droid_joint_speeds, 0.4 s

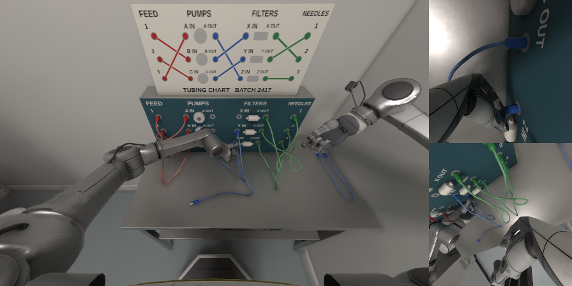R joints 24 76 -15 99 -59 91 -91, 459 -300 352, -32 93 -20, 22 -13 -97, 17, tips 16 27 122, 17 74 124, 7 47 80, -11 43 72. L joints 57 22 -66 73 -126 41 8, 677 -132 83, 58 -79 -19, 8 -17 98, 0, tips 18 -41 120, 20 -54 122, 7 -49 68, -11 -47 60. Torso joints 785. Base. Head 0 46. Camera 133 -3 685, 69 0 -72, 0 -100 0

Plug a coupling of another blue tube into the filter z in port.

[-0.02, 0.02, 0.02, 0.03, 0.01, -0.01, 0.00, 0.84, 0.000, 0.000, 0.000, 0.000, 0.000, 0.000, 0.000, 0.000, 0.000, 0.000, 0.000, 0.000, -0.03, 0.05, 0.00, 0.16, -0.12, 0.06, 0.14, 1.00, 0.000, 0.000, 0.000, 0.000, 0.000, 0.000, 0.000, 0.000, 0.000, 0.000, 0.000, 0.000, 0.000, 0.001, 0.000, 0.001, 0.00, 0.00]
